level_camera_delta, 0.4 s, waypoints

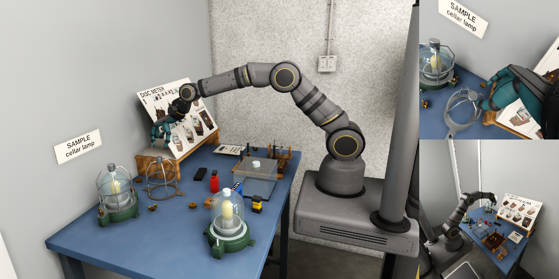R -199 343 951, -14 96 -24, -86 0 51, 25, tips 13 13 104, 13 66 105, 5 36 62. Base. Camera 532, -2 33 94, 100 6 0

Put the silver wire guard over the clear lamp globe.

R495533491500500500501t500501500i500500500m500500499 B500500500
